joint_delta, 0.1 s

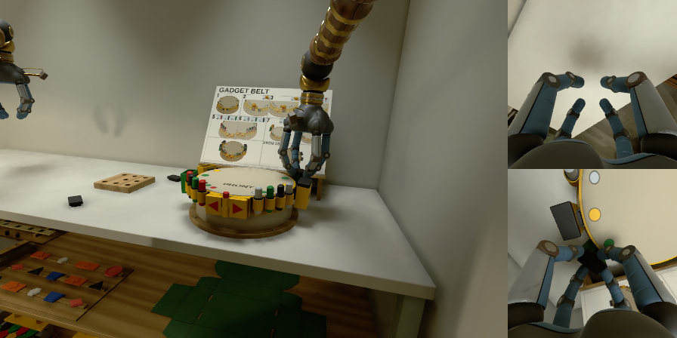R joints 73 69 -110 82 74 -69 -11, 606 -550 120, -3 5 -100, 90 43 -1, 51, tips 0 -35 179, 25 0 179, 0 36 178, -24 0 179. L joints 12 27 20 90 -10 -116 56, 640 517 216, 0 0 -100, 0 -100 0, 50, tips 0 35 179, 34 0 178, 0 -35 179, -35 0 179. Torso joints 613. Base. Camera -138 -578 303, 95 21 -25, 23 -97 4

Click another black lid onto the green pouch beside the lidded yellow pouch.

R500498499498498501500502t500498499i501500499m500501499r499500499 L500500500500500500500501t500500500i500500500m500500500r500500500 B500500500
